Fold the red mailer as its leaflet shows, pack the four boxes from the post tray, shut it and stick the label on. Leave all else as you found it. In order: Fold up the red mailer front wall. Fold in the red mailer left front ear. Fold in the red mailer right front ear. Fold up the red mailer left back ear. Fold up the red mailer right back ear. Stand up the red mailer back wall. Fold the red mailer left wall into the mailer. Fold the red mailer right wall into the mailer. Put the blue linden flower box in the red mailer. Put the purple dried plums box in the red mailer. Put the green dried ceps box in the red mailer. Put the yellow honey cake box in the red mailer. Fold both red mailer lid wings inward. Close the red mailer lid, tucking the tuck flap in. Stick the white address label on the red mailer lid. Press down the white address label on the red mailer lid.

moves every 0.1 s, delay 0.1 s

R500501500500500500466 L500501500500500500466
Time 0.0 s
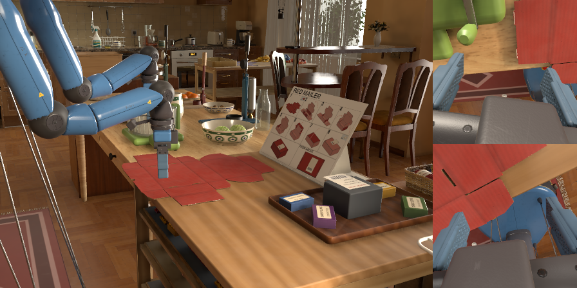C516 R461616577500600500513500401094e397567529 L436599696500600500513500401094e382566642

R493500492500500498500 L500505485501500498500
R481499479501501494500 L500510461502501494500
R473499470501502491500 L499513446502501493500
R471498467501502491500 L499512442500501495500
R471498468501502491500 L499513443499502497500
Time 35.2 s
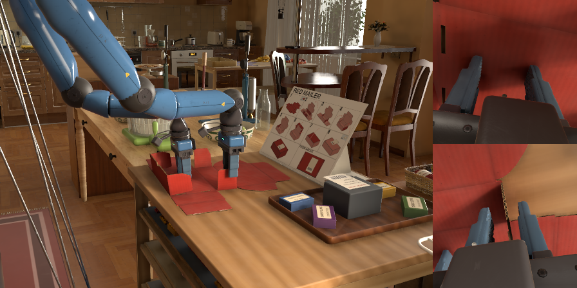C516 R512624596501600500536500407032e449554548 L474635625509600504537500407054e391565615

hold
hold
hold
R502503502500501500500
R502503503500502500494
hold
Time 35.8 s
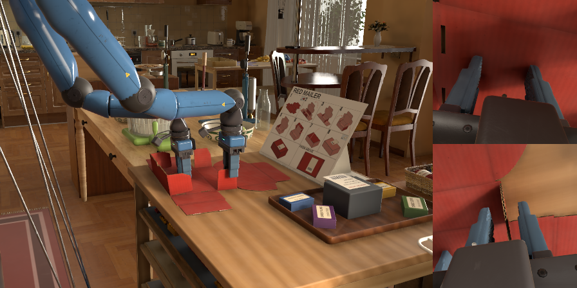C516 R512624596501600500536500407032e449554548 L474635625509600504537500407054e391565615

R502503501500501501500
hold
R503502500500500500494
R503502500500500500494
R502503500500500500494
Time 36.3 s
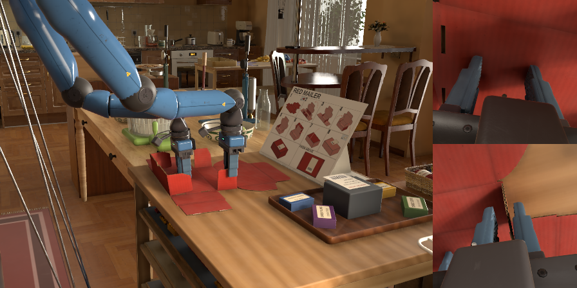C516 R512624596500600500534500406022e449554549 L474635625509600504537500407054e391565615

R502503500500500500494
R502503500500500501494
R502503500500500501495
R503503500500500500497
R502502500500500500497
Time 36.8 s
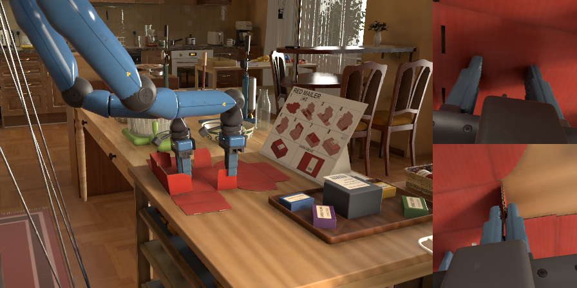C516 R512624596500600500534500406007e449554549 L474635625509600504537500407054e391565615

R502502501
R502502501500500500497
hold
hold
R501502500500500500504
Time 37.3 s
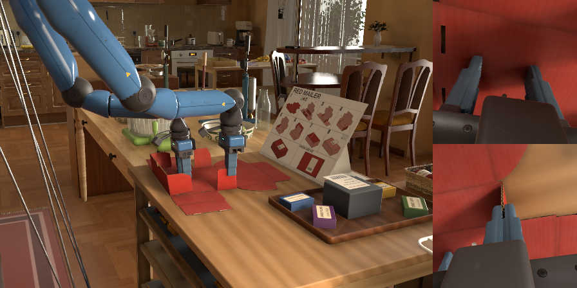C516 R512624596501600500534500406002e449554549 L474635625509600504537500407054e391565615

R495497498501500498500
R487492495502500496500
R481491493502500496500
R479493493502500496504
R478497493502499497500
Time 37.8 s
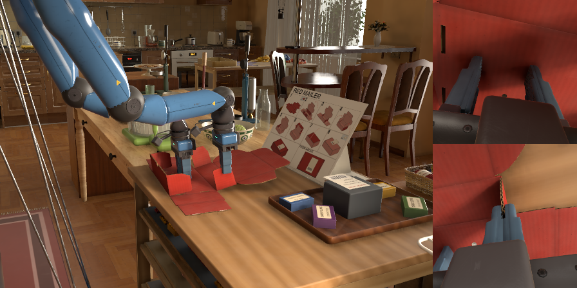C516 R507621594508600502534499406003e440561543 L474635625508600503536500407054e391565615

R477500493502499497500
R477506492502499496500
R477510493502498497500
R477515493501498499500
R479519493500499500500
